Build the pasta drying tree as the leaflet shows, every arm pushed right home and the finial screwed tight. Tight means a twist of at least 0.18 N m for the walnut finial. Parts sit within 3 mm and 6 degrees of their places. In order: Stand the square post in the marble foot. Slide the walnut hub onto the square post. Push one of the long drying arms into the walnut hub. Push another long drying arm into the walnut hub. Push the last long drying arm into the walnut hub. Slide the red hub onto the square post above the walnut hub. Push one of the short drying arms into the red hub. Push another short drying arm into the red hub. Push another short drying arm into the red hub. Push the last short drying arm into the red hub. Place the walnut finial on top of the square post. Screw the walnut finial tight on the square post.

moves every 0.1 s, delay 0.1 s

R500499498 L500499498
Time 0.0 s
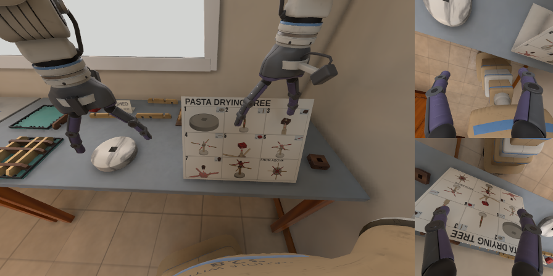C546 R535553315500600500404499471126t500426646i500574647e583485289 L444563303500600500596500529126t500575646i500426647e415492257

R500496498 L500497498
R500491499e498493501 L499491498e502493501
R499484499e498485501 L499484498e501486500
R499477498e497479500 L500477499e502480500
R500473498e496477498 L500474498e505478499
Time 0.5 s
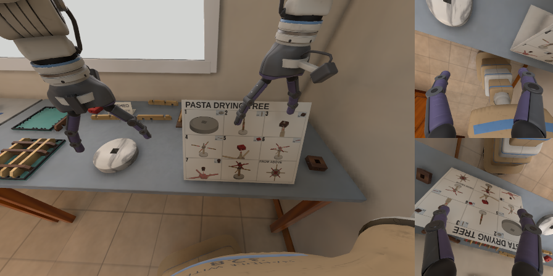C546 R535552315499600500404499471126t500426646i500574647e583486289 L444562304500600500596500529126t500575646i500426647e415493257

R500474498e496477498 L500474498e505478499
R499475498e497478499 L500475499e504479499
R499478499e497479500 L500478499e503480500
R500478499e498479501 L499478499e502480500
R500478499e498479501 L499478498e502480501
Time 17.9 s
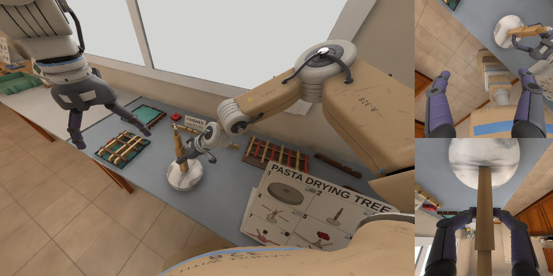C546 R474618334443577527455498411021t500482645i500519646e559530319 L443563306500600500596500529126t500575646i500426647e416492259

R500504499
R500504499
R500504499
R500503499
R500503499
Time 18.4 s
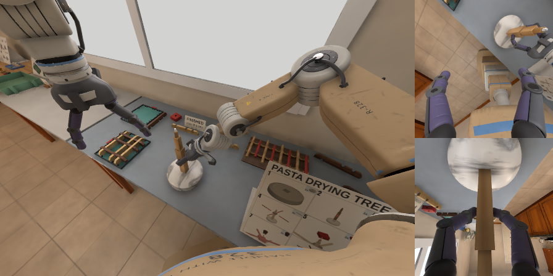C546 R474621334443577528454498411021t500482645i500519646e559532319 L443563306500600500596500529126t500575646i500426647e416492259

R500504499
R501504498
R501504498
R500503499
R500503499t500530484i500453467e499509502
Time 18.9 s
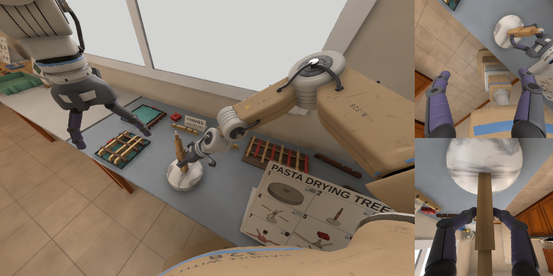C546 R474623334443577528454498411021t500482645i500519646e558534319 L443563306500600500596500529126t500575646i500426647e416492259

R500504499e502511502
R500504499e502511502
R500504499e500507500
Re500505501
R501501498
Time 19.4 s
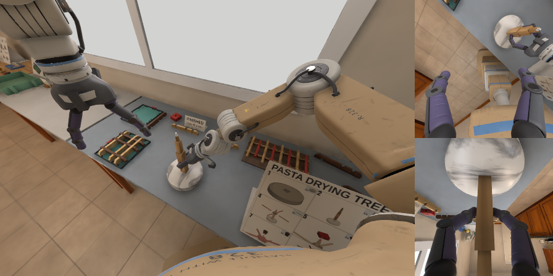C546 R474626334443577528454498411021t500482645i500519646e559538320 L443563306500600500596500529126t500575646i500426647e416493259

hold
R500498499
hold
hold
hold
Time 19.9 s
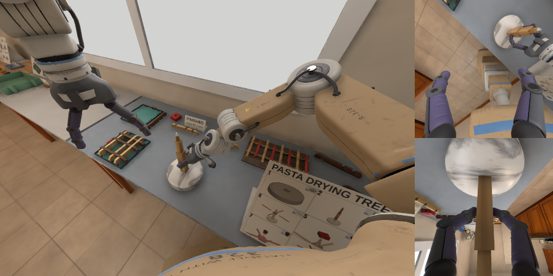C546 R474625334443577528454498411021t500482645i500519646e559538320 L443562306500600500596500529126t500575646i500426647e416492258

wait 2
Rt500522490i500464480
R500499498t500507498i500488496
Rt500499500i500501500
Rt500497500i500503500
Rt500495500i500505500
Rt500481500i500518500
Rt500477500i500522500
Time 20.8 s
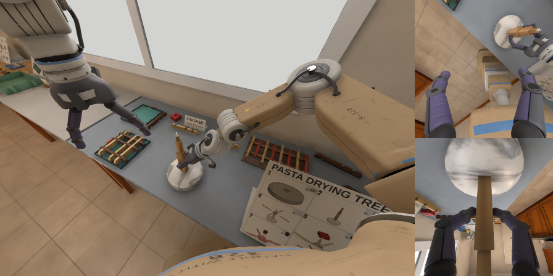C546 R474625334443577528454498411028t500478645i500523646e559538320 L443562306500600500596500529126t500575646i500426647e416492258

Rt500483500i500517500
Rt500493500i500508500
hold
R501498499500500499500
R506494496499500496500
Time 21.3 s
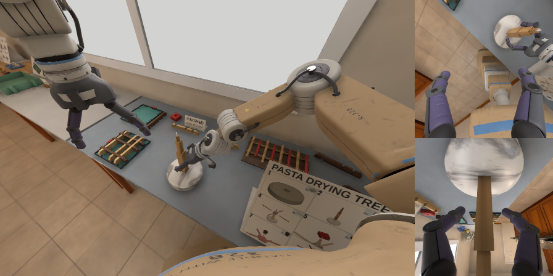C546 R474626334443577528454498411070t500456646i500543647e559538320 L443562306500600500596500529126t500575646i500426647e416492258

R513488493498500493500
R521478489495500489500
R525468487493500485500
R523456488491500482500
R519447490491500480500e485448482
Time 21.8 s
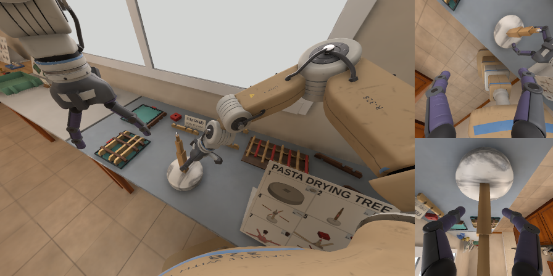C546 R482617330455586522455499411070t500456646i500543647e560527318 L443562306500600500596500529126t500575646i500426647e416492258

R515441492491500479500e479448477
R513441493491500480500e475457475
R511442493491500480500e472464473
R511447493491501482500e468470471
R507460493493501487500
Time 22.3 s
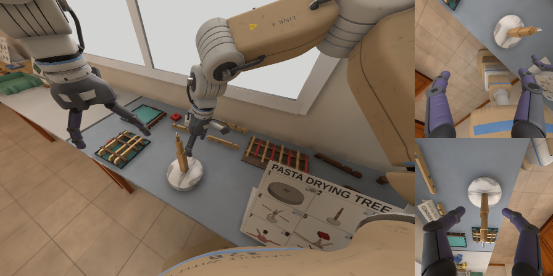C546 R491589326487599508455501411070t500456646i500543647e551502307 L443563306500600500596500529126t500575646i500426647e416492259

R504474495496500491500
R503487497
hold
hold
hold
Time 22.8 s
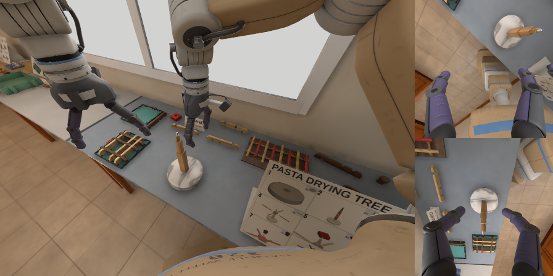C546 R493577324501600501455501411070t500456646i500543647e543496299 L443562306500600500596500529126t500575646i500426647e417492259

hold
hold
B500500498
B499499491
B499497483
B498495474
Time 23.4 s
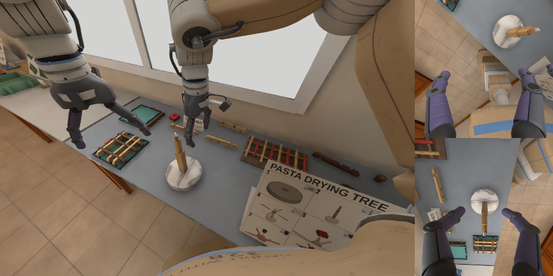C546 R494577324501600501455501411070t500456646i500543647e543496300 L443563306500600500596500529126t500575646i500426647e416492258

B497494465
B497493457
B496492450
B495490442
B495489437
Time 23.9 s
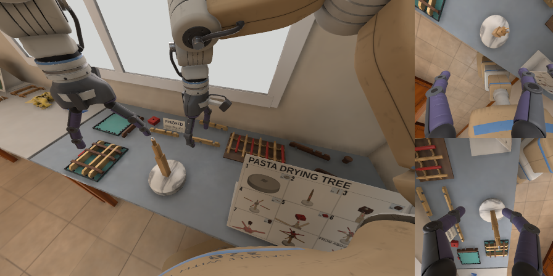C546 R493577324501600501455501411070t500456646i500543647e541496300 L443563306500600500596500529126t500575646i500426647e415492257

B495489431
B494488425
B493487421
B493487419
B493487416
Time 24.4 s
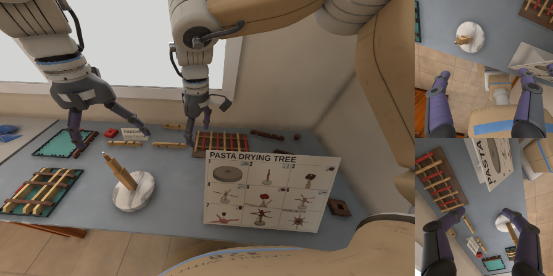C546 R493577324501600501455501411070t500456646i500543647e540496300 L443562306500600500596500529126t500575646i500426647e415492256

B493486415
B493486418
B493486417
B493487420
B494488422
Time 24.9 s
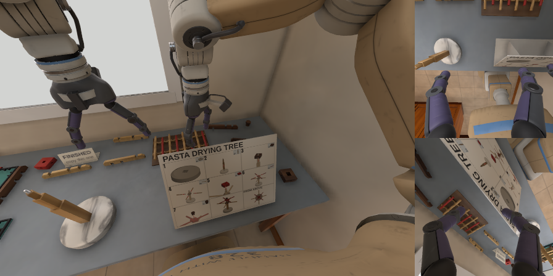C546 R493577324501600501455501411070t500456646i500543647e540496300 L443562306500600500596500529126t500575646i500426647e414492256

B494488425
B494488431
B495489436
B496491442
B496492448
